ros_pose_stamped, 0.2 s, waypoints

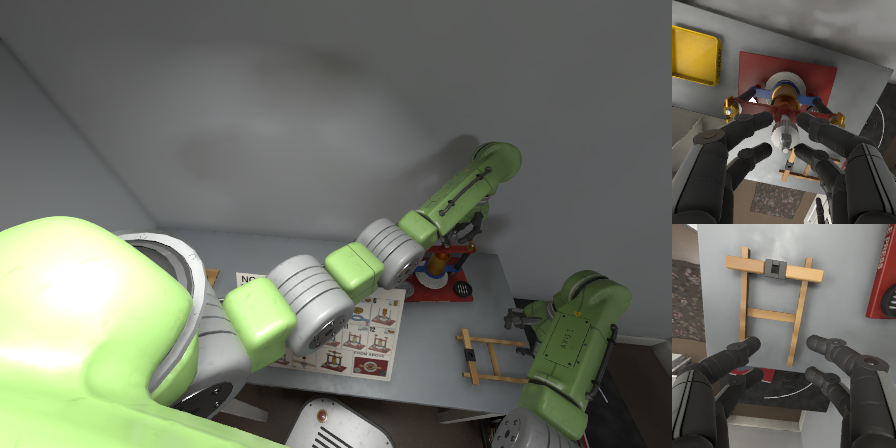R 512 -296 130, -1 0 -100, 85 52 -1, 45, tips 18 -30 147, 18 30 147, -18 30 147, -18 -30 146. L 644 -46 262, 0 0 -100, 59 -81 0, 22, tips 18 19 147, 18 -19 147, -18 -20 147, -18 19 147. Base. Head 28 50. Camera 102 35 845, 56 30 -77, 47 -88 0
right_pose: {position: {x: 0.5121, y: -0.2961, z: 0.1302}, orientation: {x: -0.488, y: -0.873, z: 0.002, w: 0.003}}
right_gripper: {position: 0.0448}
right_thumb: {thumb_x: 0.0184, thumb_y: -0.0305, thumb_z: 0.1468}
right_index: {index_x: 0.0184, index_y: 0.0304, index_z: 0.1467}
right_middle: {middle_x: -0.0184, middle_y: 0.0301, middle_z: 0.1466}
right_ring: {ring_x: -0.0184, ring_y: -0.0302, ring_z: 0.1464}
left_pose: {position: {x: 0.6444, y: -0.0463, z: 0.2617}, orientation: {x: 0.951, y: 0.309, z: 0.000, w: 0.000}}
left_gripper: {position: 0.0220}
left_thumb: {thumb_x: 0.0185, thumb_y: 0.0190, thumb_z: 0.1467}
left_index: {index_x: 0.0184, index_y: -0.0189, index_z: 0.1467}
left_middle: {middle_x: -0.0184, middle_y: -0.0200, middle_z: 0.1467}
left_ring: {ring_x: -0.0184, ring_y: 0.0193, ring_z: 0.1466}
base: {forward: 0.0000, left: 0.0000, turn_left: 0.000}
head: {pan: 0.488, tilt: 0.875}

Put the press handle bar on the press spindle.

right_pose: {position: {x: 0.5365, y: -0.2634, z: 0.1034}, orientation: {x: -0.355, y: -0.935, z: -0.002, w: 0.001}}
right_gripper: {position: 0.0450}
right_thumb: {thumb_x: 0.0184, thumb_y: -0.0305, thumb_z: 0.1467}
right_index: {index_x: 0.0184, index_y: 0.0303, index_z: 0.1466}
right_middle: {middle_x: -0.0184, middle_y: 0.0302, middle_z: 0.1465}
right_ring: {ring_x: -0.0184, ring_y: -0.0303, ring_z: 0.1464}
left_pose: {position: {x: 0.6432, y: -0.0438, z: 0.2886}, orientation: {x: 0.948, y: 0.317, z: 0.000, w: 0.000}}
left_gripper: {position: 0.0217}
left_thumb: {thumb_x: 0.0183, thumb_y: 0.0192, thumb_z: 0.1467}
left_index: {index_x: 0.0184, index_y: -0.0194, index_z: 0.1467}
left_middle: {middle_x: -0.0184, middle_y: -0.0196, middle_z: 0.1465}
left_ring: {ring_x: -0.0184, ring_y: 0.0194, ring_z: 0.1465}
base: {forward: -0.0001, left: 0.0000, turn_left: 0.000}
head: {pan: 0.486, tilt: 0.875}
